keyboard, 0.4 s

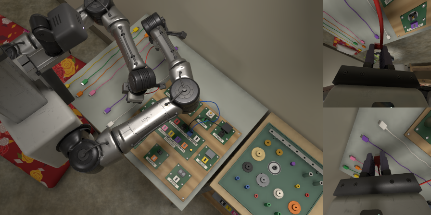R 31 1055 682, 31 95 7, 0 8 -100, 17. L -108 1000 418, -30 95 6, 0 7 -100, 17. Base. Camera 1185, 1 94 35, 100 -1 0

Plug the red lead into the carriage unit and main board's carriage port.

R> d13 r18 s31 i2 e10 j11 x17 L> d64 r10 s17 e12 l11 x17
